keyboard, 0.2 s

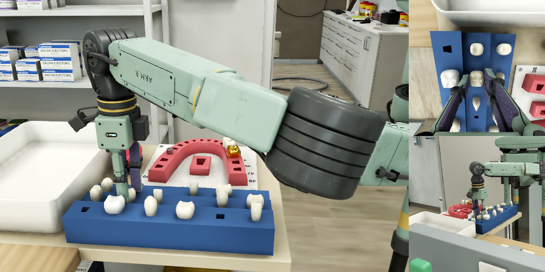R -146 342 588, 0 100 0, 11 0 99, 28. Base. Camera 402, -1 38 92, 100 1 0

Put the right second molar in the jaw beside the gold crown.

> r11 x7
